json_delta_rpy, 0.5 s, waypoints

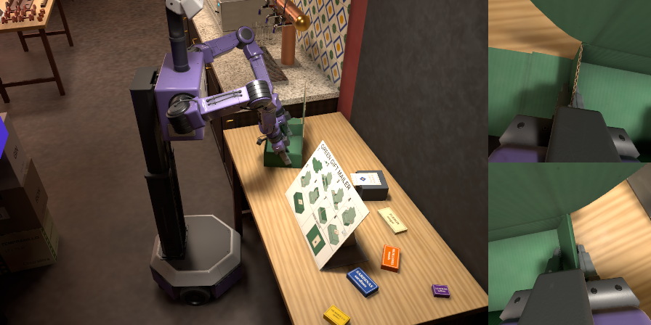R 493 -29 42, 44 -7 -90, -14 -99 0, 33. L 523 219 20, 45 -6 -89, -14 -99 0, 7. Base. Camera 301 -1591 1279, -1 78 -62, 100 -1 -3

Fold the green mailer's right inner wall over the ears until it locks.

{"right": {"position": {"x": 1.8, "y": -10.5, "z": -6.3}, "rotation": {"roll": 0.0, "pitch": -0.1, "yaw": -0.1}, "grip": 0.10}, "left": {"position": {"x": 0.1, "y": 0.2, "z": -8.2}, "rotation": {"roll": 0.2, "pitch": 0.5, "yaw": -0.3}, "grip": 0.00}}
